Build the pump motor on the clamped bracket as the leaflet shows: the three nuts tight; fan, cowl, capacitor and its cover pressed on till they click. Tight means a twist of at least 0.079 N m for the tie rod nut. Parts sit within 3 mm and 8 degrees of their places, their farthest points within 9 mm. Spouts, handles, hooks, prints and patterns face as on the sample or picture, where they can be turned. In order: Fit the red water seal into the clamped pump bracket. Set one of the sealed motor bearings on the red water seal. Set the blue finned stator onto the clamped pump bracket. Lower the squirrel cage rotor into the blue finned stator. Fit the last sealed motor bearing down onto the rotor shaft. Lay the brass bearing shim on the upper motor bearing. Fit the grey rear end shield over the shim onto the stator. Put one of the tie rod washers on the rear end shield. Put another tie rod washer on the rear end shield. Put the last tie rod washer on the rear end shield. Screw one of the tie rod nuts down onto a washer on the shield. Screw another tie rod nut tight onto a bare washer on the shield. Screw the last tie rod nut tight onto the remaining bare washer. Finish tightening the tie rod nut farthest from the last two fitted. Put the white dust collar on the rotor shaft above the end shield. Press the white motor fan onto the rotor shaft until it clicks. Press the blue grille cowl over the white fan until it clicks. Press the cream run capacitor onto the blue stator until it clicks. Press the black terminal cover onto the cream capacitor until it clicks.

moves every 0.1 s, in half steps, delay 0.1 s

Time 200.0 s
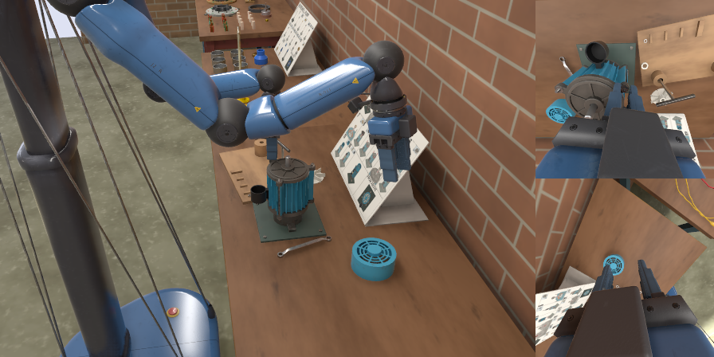C533 R563634463520597483436500423046e477607473 L499676555500600499505501600015e422628575

L500500500500426500500
L500500500500412500500
L498500501500410500500
L498500501500410500500
L500500500500416500491
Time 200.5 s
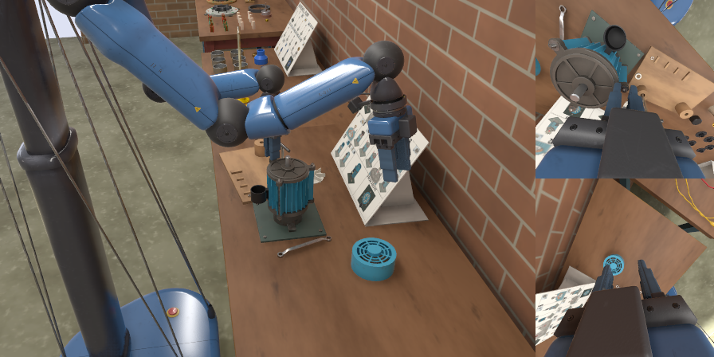C533 R563634463520597483436500423046e477607473 L499677556500600499437501578015e422628575

L500498500500448500500
hold
hold
hold
hold
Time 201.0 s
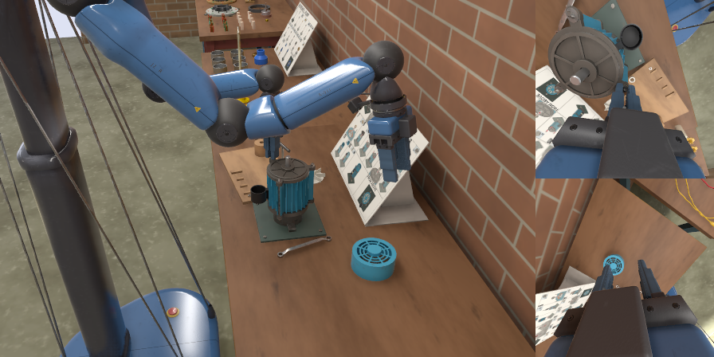C533 R563634463520597483436500423046e477607473 L499676556501600500416501554004e422628575

hold
hold
L500502500500500500510
hold
hold
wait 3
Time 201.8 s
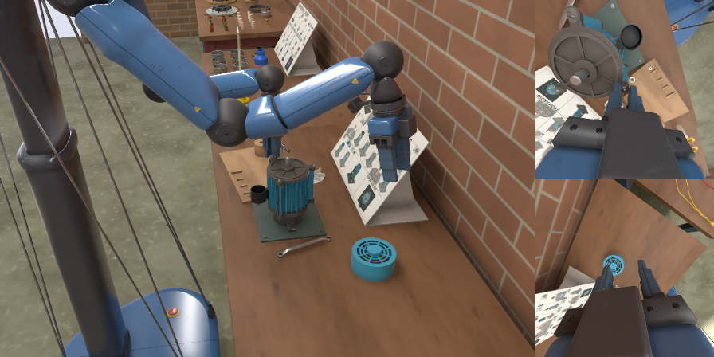C533 R563634463520597483436500423046e477607473 L499677556501600500416501555015e422628575

hold
hold
L498500501500454500500
L499500503500406500500
L499500503500392500500
L499498503500392500500
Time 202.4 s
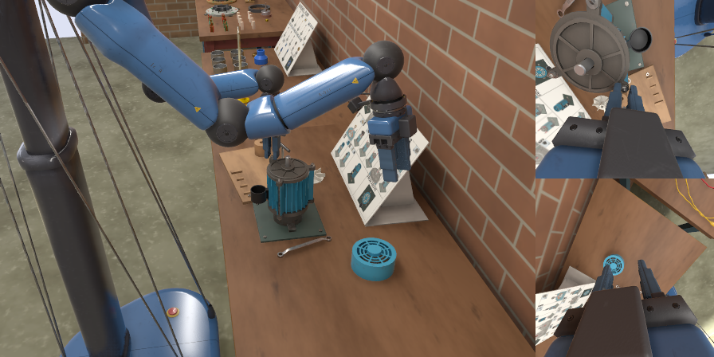C533 R563634463520597483436500423046e477607473 L499677556501600500403501522015e421628575

L498498501500392500500
L496500501500392500500
L496500500498392501500
L496498500498392501497
L497498497500392500500
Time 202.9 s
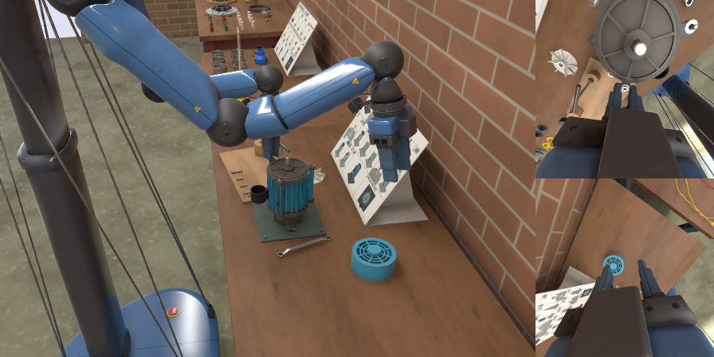C533 R563634463520597483436500423046e477607473 L498677556500600500432500427015e421628575

L497500497500400500500
L497502499500438500500
L499504498500480500492
hold
L500502500500500500500
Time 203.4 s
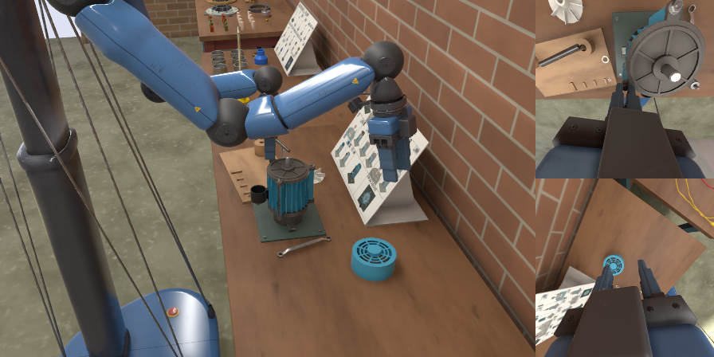C533 R563634463520597483436500423046e477607473 L497677556500600501494501400009e421628575

L500502500500500500497
L500502500500502500497
L500502500500502500497
L500502500500500500497
L500502500500500500497
L500502500500502500497
L500502500500502500497
L500502500500502500497
L501502502500508500497
L501502502500548500497
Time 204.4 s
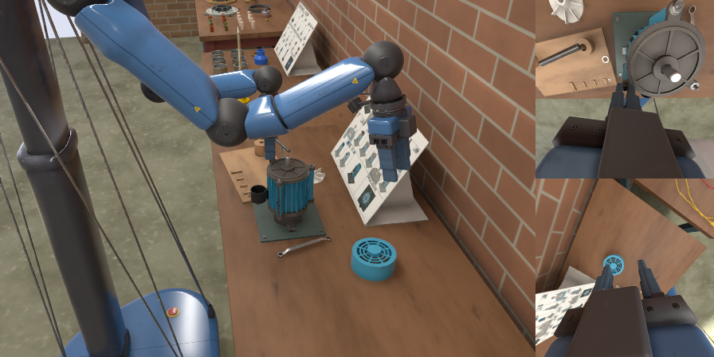C533 R563634463520597483436500423046e477607473 L497677556500600501494501400008e421628575

L501502504500588500500
L502502506500606500500
L504502505500610500497
L504502505500610500500
L505502502502610499497
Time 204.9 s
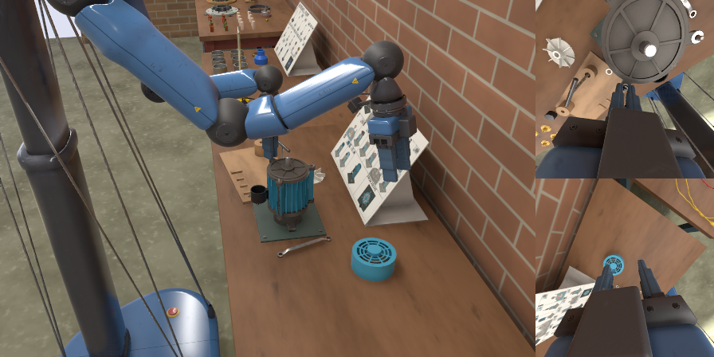C533 R563634463520597483436500423046e477607473 L498677556500600500435500424008e421628575

L505502502502610499500
L504502500500610500500
L506502500500608500500
L504502499500600500497
L504502499499562498497
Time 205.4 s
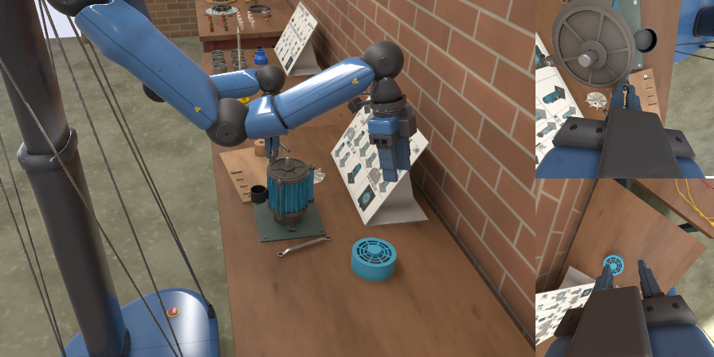C533 R563634463520597483436500423046e477607473 L499677557500600500404500529008e422628575

L502502499500522500500
hold
hold
L502502499499538498500
L504502499499572498500
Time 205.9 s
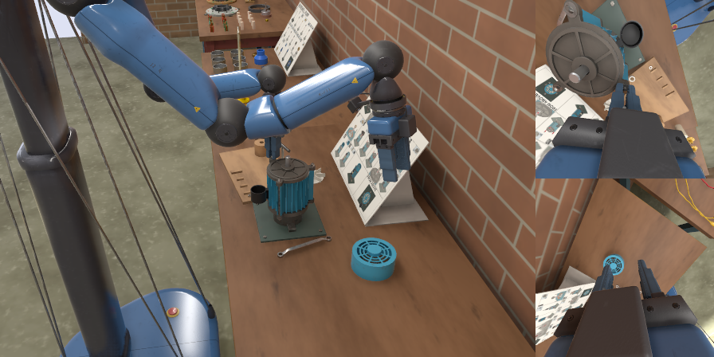C533 R563634463520597483436500423046e477607473 L499677557500600500416500554008e423628575

L502502499500552500500
hold
hold
hold
L500502500499500498510
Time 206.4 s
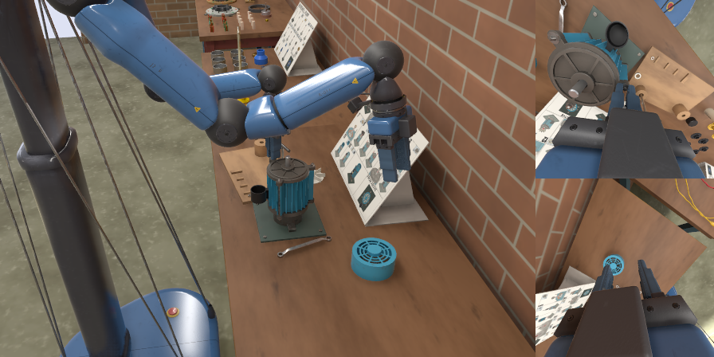C533 R563634463520597483436500423046e477607473 L500677556500600500440500580008e423628575

L500502500502500499504
L501502502500476500500
L499502503500434500500
L497500503500406500500
L494498502500398500500
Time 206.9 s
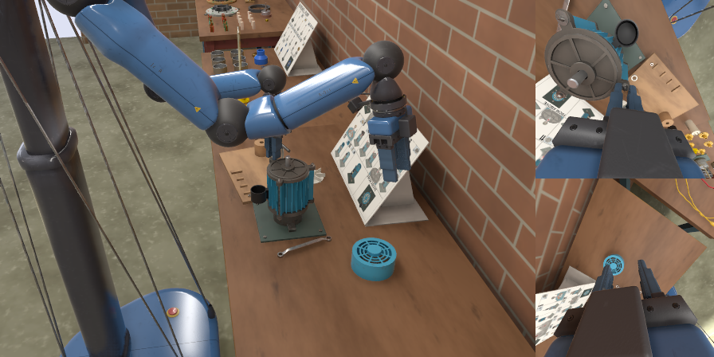C533 R563634463520597483436500423046e477607473 L500677557500600500418500557012e423628575

L494500500500398500500
L494500500500398500500
L496500500500398500500
L496500500500398500500
L495500498500400500500
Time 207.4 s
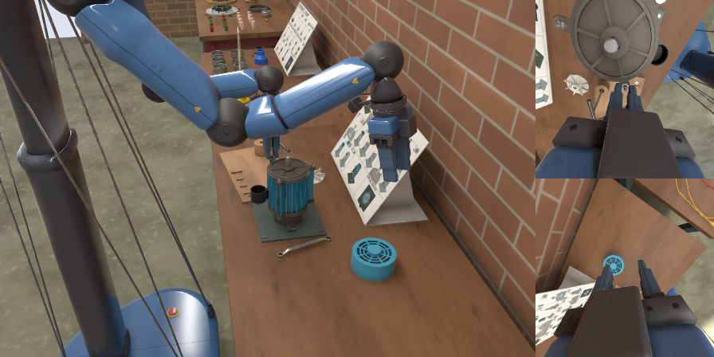C533 R563634463520597483436500423046e477607473 L498677557500600500407500462012e421628575

L497498497500400500500
L499498496500398500500
L499500496500398500500
L498500494500398500500
L498500494498398501500
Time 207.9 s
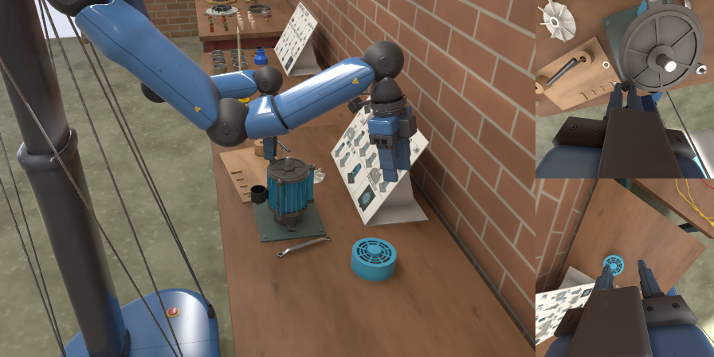C533 R563634463520597483436500423046e477607473 L498677556500600501479501402012e421628575

L500500496498398501500
L503500497500398500500
L503500497500422500494
L499500498500464500500
hold
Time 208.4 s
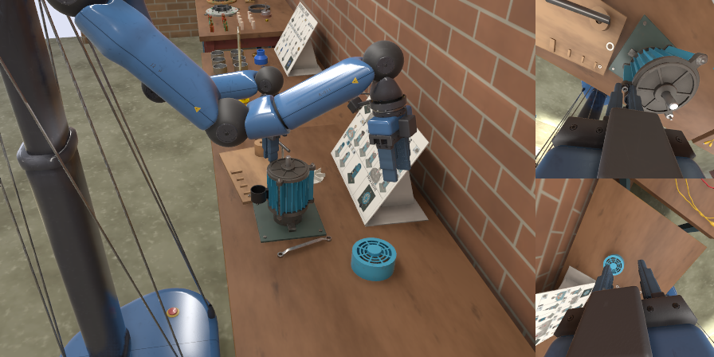C533 R563634463520597483436500423046e477607473 L498677555500600500559500419012e421628575

L498498501500500500500
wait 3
L500498500500500500497
L500498500500500500497
L500498500500500500497
L500498500500500500497
L498498501500526500497
L497498503500574500497
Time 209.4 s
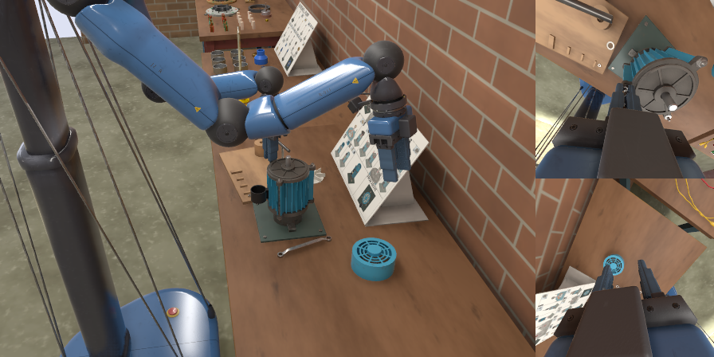C533 R563634463520597483436500423046e477607473 L498677555500600500560500420008e421628575

L497498503500580500497
L499498503500540500497
L498498501500510500497
hold
hold
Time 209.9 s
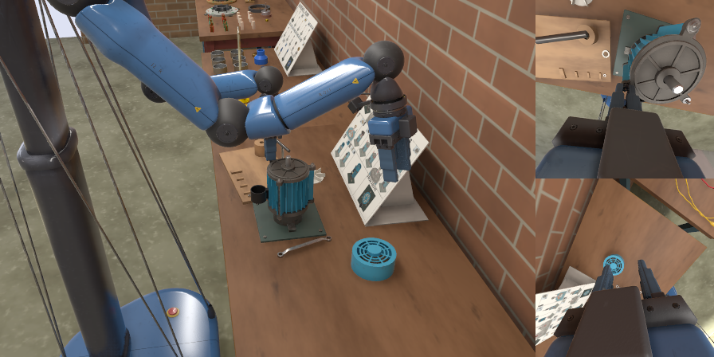C533 R563634463520597483436500423046e477607473 L497677555500600500520500402008e421628575

L499498503502550499500
L500498504502592499500
L500498504500566500500
L499498503500524500500
hold
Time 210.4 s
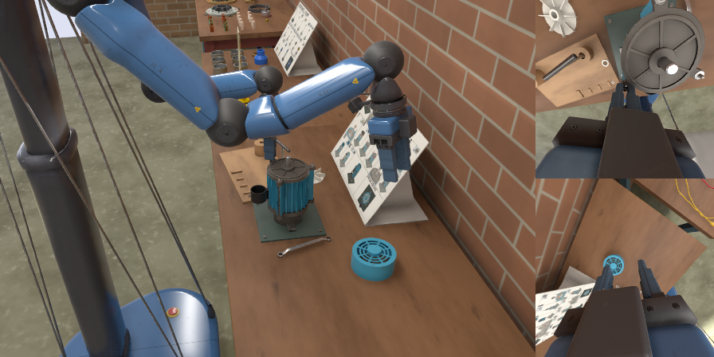C533 R563634463520597483436500423046e477607473 L497677556500600500475500403008e421628575

hold
hold
hold
L501498502500550500500
L501498504500592500500
L501498504502566499500
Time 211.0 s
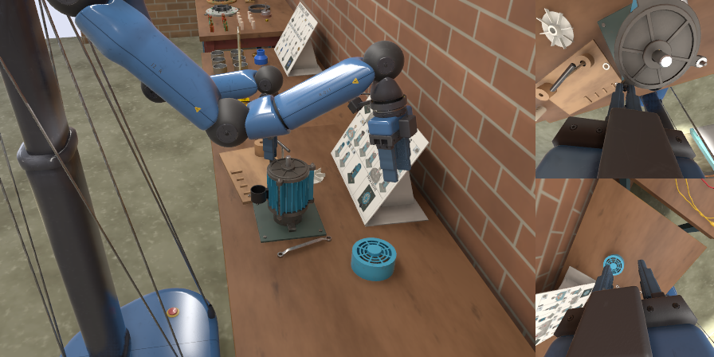C533 R563634463520597483436500423046e477607473 L498677556500600500451500413009e421628575

L501498502502524499500
hold
hold
L500498500500500500510
L500498500500500500504
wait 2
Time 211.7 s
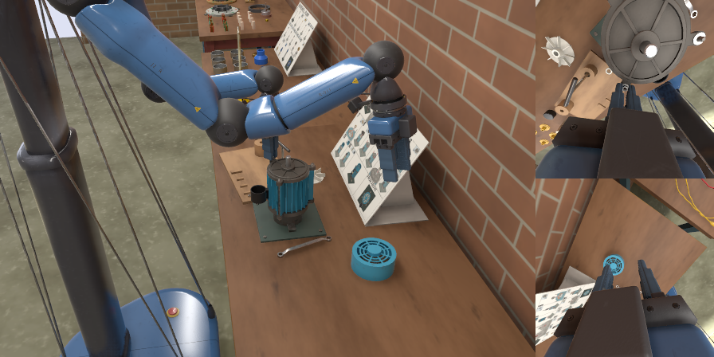C533 R563634463520597483436500423046e477607473 L498677556500600500436500423009e421628575

hold
hold
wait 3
L498502501
hold
hold
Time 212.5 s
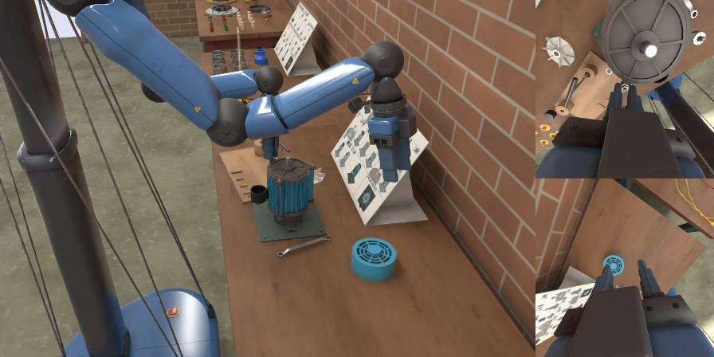C533 R563634463520597483436500423046e477607473 L498677556500600501436500424013e421628575

hold
L498486501
L496476501500494500507
L488482507499472498500
L473496514500450500500
L468512516500434500500
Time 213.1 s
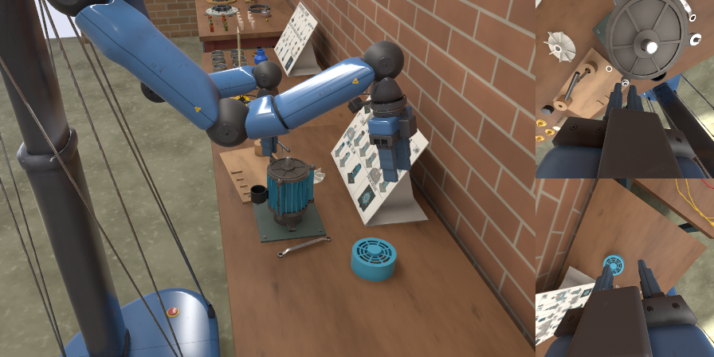C533 R563634463520597483436500423046e477607473 L496674557500600500443501418013e420628576

L470528516500426500500
L473540514500424500500
L479546512500422500500
L483548511500422500500
L482546509500422500500
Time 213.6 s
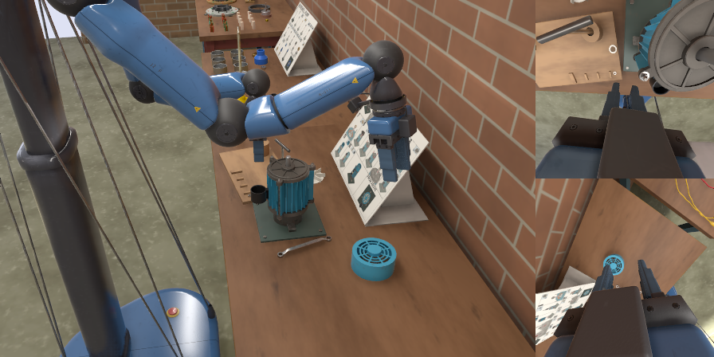C533 R563634463520597483436500423046e477607473 L489682561500600501509501400020e411630578

L481544511500422500500
L479544512500422500500
L479544512500424500500
L481544511499422498500
L485546510499422498500
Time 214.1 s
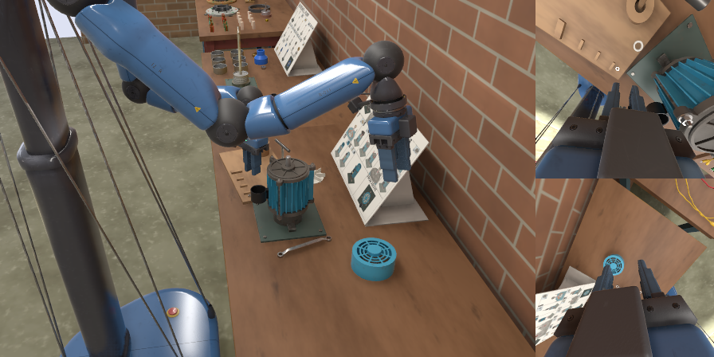C533 R563634463520597483436500423046e477607473 L483695564499600501575501434020e406630579

L488548507500424500500
L491548505500422500500
L495548504500426500500
L498542501500444500500
L500532500499464498500
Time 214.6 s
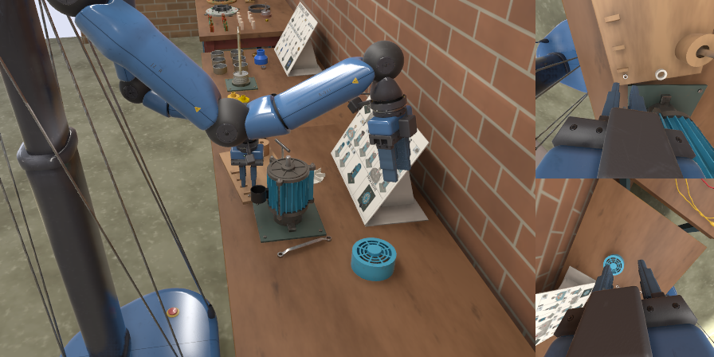C533 R563634463520597483436500423046e477607473 L480709566499600500600501502020e405630580

L500516500499482498500
hold
hold
L497504499500512500500
L499510498500522500500
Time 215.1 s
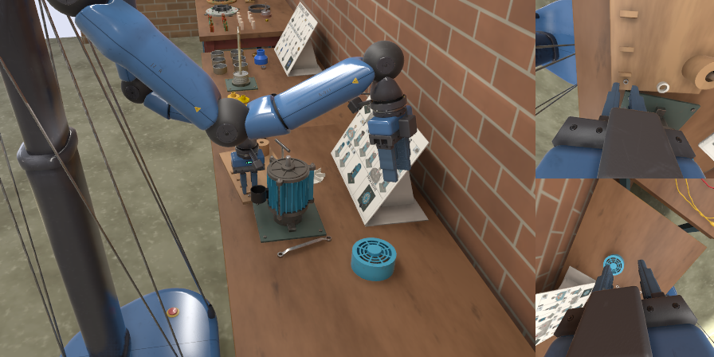C533 R563634463520597483436500423046e477607473 L480713566500600500598500519020e405630579

L499516498500520500500
L500520500500514500500
L500520500
L502516499
L502508499
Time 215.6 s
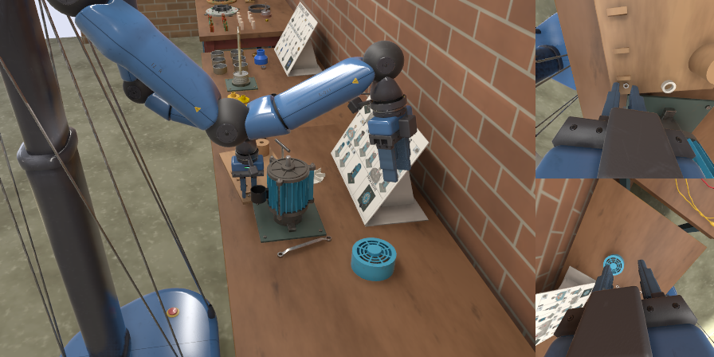C533 R563634463520597483436500423046e477607473 L480718566500600500600500505020e407630579

hold
hold
L498500501500500500487
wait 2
L500498500
hold
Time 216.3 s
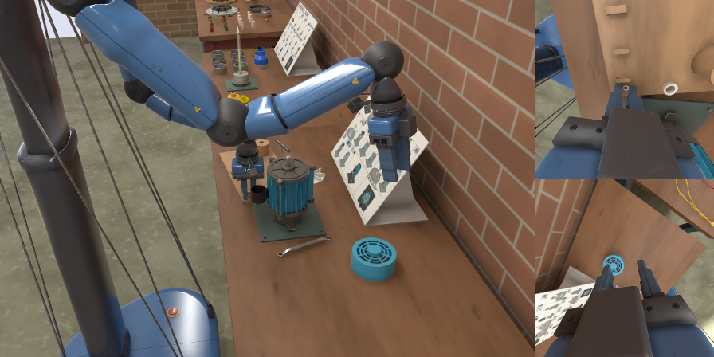C533 R563634463520597483436500423046e477607473 L480719566500600500600500505009e408630579

L500500500500500500497
L500500500500500500497
L500498500500500500497
L500498500500500500497
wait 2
L499482498
